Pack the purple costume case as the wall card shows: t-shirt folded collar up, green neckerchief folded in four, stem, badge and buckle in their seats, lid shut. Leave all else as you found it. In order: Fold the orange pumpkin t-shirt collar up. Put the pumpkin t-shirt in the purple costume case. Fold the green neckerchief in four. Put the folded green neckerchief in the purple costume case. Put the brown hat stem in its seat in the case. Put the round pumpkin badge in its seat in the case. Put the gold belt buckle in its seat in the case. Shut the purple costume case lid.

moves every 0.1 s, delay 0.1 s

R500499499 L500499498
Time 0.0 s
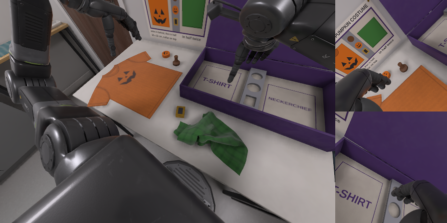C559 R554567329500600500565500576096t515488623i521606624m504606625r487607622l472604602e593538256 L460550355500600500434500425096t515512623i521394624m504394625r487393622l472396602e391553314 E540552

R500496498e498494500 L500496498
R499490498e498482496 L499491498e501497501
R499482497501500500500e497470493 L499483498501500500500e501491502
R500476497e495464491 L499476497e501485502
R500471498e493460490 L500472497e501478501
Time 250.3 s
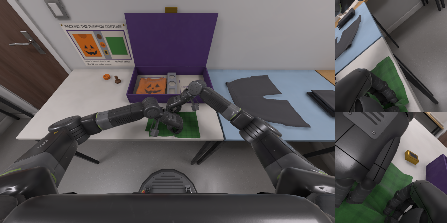C554 R512639349499600500400499502000t516547620i523559625m504559625r488554622l472556609e588596296 L512639319500600500400500502000t517456622i521443625m505446625r487449621l473448609e414594299 E500552

R500498499 L499497499
R501493499l500499500 L499493499
R501488500t506532480 L499487499
R500484500i499476489 L500484499
R499482499r500499500 L500482499
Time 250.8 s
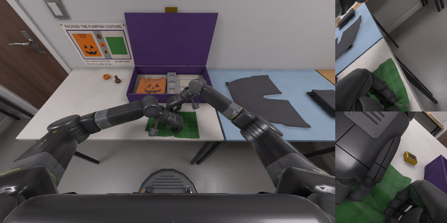C554 R512635349500600500400500502000t515547621i521560625m503559625r488554622l472555609e588595296 L511635318500600500400500502000t516456622i521443626m505446625r487449621l473448609e413592299 E500552

R500481499i498475489 L500481499
R500481499t506532479m501486494l500499500 L500480499
R500481499 L500481499
R500481499t506533479r500499500 L500481499
R500483499m501486494 L500482499499500500500
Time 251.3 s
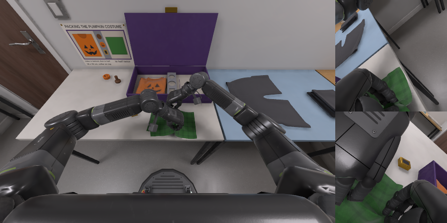C554 R512626349500600500400500502000t516546621i524559626m503558625r488553622l472555609e589592298 L511626318500600500400500502000t516456622i521443626m505446625r487450621l473448609e413588301 E500552

R500484499 L500484499
R499486499500500499500i496475488l500499500 L500487500
R500489499t506534478m502486493 L500489499
R499494499
hold
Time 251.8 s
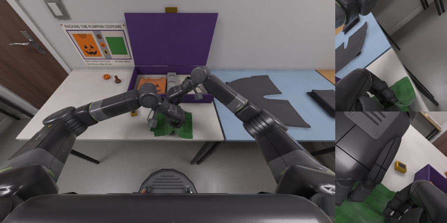C554 R512621349501600500400501502000t515547621i522560626m504558625r488552622l472554609e589589299 L511620318500600499400500502000t516456622i521443626m505446625r487450621l473448609e413586303 E500552

R500498499 L500499499
hold
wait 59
R499502500 L500502499
R499505500 L500505499
R500509499 L500509499
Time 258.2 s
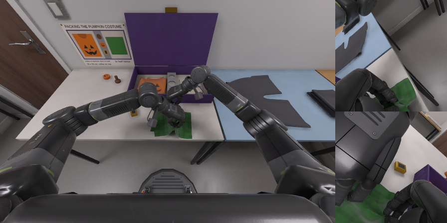C554 R512621349501600500400501502000t515547621i522560626m504558625r488552622l472554609e589590299 L511621318500600499400500502000t516456622i521443626m505446625r487450621l473448609e413586303 E500552

R500511499 L500511499
R500514499 L500514499501500500500
R500515499500500501500 L500515499
R500515499 L499516499
R500515500 L499515499
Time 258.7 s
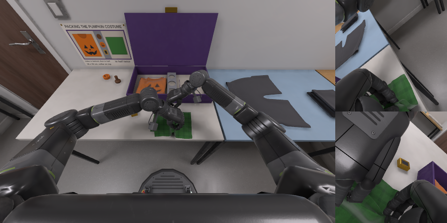C554 R512628349500600500400500502000t515547621i522560626m504558625r488552622l472554609e589593297 L511628318500600500400500502000t516456622i521443626m505446625r487450621l473448609e413589301 E500552

R500514500501500500500 L500515499
R500513500 L500513499
R500511499 L500511499
R500508499 L500508499
R500504499
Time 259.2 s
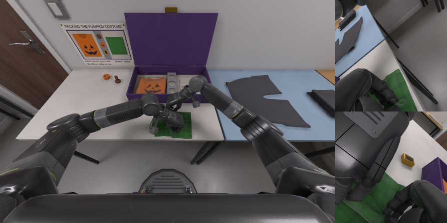C554 R512635349500600500400500502000t515547621i522560626m504558625r488552622l472554609e588595296 L511634318500600500400500502000t516456622i521443626m505446625r487450621l473448609e413592299 E500552

hold
hold
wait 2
Rt506531481i498476489m501488494r500501500l500501500 Lt504467480i499524489m499510495r500499501l499499500
Rt503513493i498489495m500498497r499509501l498509501 Lt502485492i499510495m499499498r500491501l498491501
Rt501484502i500507499m500512500r500515500l499518501 Lt499513501i500490499m499485500r499479501l498480501
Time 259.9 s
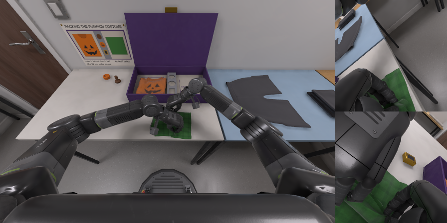C554 R512635349500600500400500502000t514547621i521560626m504558625r488555622l471556610e588595296 L511635318500600500400500502000t516456622i520442626m504445624r487447622l472445609e413592299 E500552

Rt500470503i500516499m500515500r500518500l500520500 Lt499527503i501481500m500483501r500476500l501476500
Rt500467503i500519500m501518500r501511499 Lt499531503i501480501m500481501r501484499
Rt500482501i500511500m500510500r500511499l502509499 Lt500518501i501489500m500489500r501492499l502492499
Ri500503500m500504500 Lt500505500i500497500m500495500
Lr500499500l500499500
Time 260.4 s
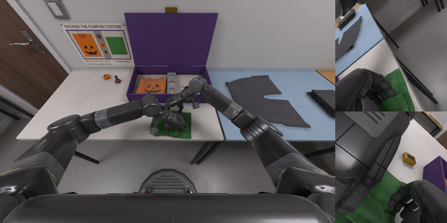C554 R512635349500600500400500502046t515516624i521577625m504578625r488576621l472578609e588595296 L511635318500600500400500502046t515484624i521423625m504423625r487423622l473421609e413592299 E500552

Rt500501500
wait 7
R500489499t500499500i500501500r500501500l500501500 L500489499t500501500r500499500l500499500
R499477499t500497500i500502500m500502500r500503500l500503500 L500478499t500503500i500498500m500498500r500497500l500497500
R499466500 L500467499
R500463499499501500500t500497500i500503500m500503500r500503500l500503500 L500463498500499500500i500498500m500498500
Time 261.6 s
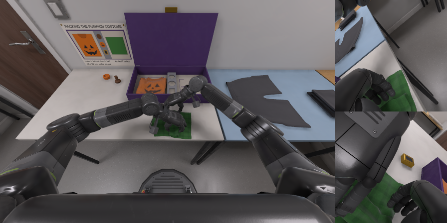C554 R512630349500600500400500502048t515515624i521578625m504578625r488579621l473581609e589593297 L511630318500600500400500502048t515485624i521422625m504422625r487421622l472419609e413590300 E500552

R501469499499504500500 L499469499500495500500t500502500i500498500m500498500r500498500l500498500
R502479498500508500500t500498500m500502500l500502500 L498479500500491500500t500502500i500498500m500498500
R505487497500513500500l500501500 L495488502500487500500e494493500
R508491497500516500500i500501500m500501500r500501500l500501500 L493491504500485500500i500498500m500498500r500499500l500499500
R511493496500517500500t500499500 L489493505500484500500t500501500m500499500r500499500
